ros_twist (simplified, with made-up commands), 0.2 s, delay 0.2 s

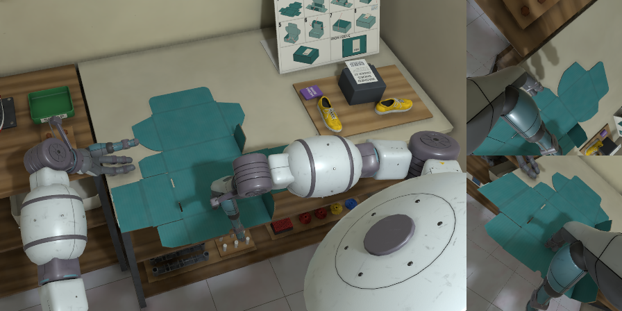R 561 6 865, -31 -2 -95, 94 11 -31, 119, tips 21 -14 152, 30 128 154, 6 130 154. L 826 209 902, 4 -99 -15, -27 -15 95, 119, tips 21 14 152, 30 -130 154, 6 -130 155. Base. Camera -12 284 1995, 54 -26 -80, -35 -94 7

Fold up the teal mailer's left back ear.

right_twist: {linear: {x: 0.000, y: 0.000, z: 0.000}, angular: {x: 0.00, y: 0.00, z: 0.00}}
right_gripper: {position: 0.119}
right_thumb: {thumb_x: 0.000, thumb_y: 0.000, thumb_z: 0.000}
right_index: {index_x: 0.000, index_y: 0.000, index_z: 0.000}
right_middle: {middle_x: 0.000, middle_y: 0.000, middle_z: 0.000}
left_twist: {linear: {x: -0.003, y: -0.001, z: 0.002}, angular: {x: 0.00, y: 0.00, z: 0.00}}
left_gripper: {position: 0.119}
left_thumb: {thumb_x: 0.000, thumb_y: 0.000, thumb_z: 0.000}
left_index: {index_x: 0.000, index_y: 0.000, index_z: 0.000}
left_middle: {middle_x: 0.000, middle_y: 0.000, middle_z: 0.000}
cmd_vel: {linear: {x: 0.000, y: 0.000}, angular: {z: 0.00}}
